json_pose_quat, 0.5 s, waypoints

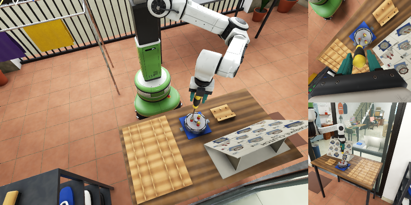R 713 53 276, 0 0 -100, 52 85 0, 44. Base. Camera 1072 -222 884, -55 10 -83, 28 96 -7
{"arm": {"position": [0.713, 0.053, 0.276], "rotation": [0.001, 0.270, 0.963, 0.001], "gripper": 0.044}, "base": [0.000, 0.000, 0.000]}

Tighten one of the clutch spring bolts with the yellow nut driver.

{"arm": {"rotation": [0.000, -0.274, 0.962, 0.002]}}
